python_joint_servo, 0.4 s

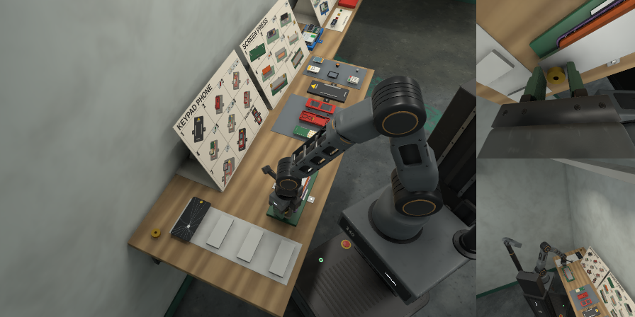R joints 39 19 132 0 29 -143, 317 -211 53, 0 0 -100, -97 -23 0, 38. Torso joints 513. Base. Camera 701 209 1035, -29 -54 -79, -86 50 -2
arm.servo_j([0.687, 0.335, 2.299, -0.004, 0.509, -2.491])
arm.gripper.move(0.038)
torso.move(0.513)
base.move(0.000, 0.000, 0.000)

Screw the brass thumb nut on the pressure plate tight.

arm.servo_j([0.686, 0.335, 2.299, -0.005, 0.509, -2.508])
arm.gripper.move(0.020)
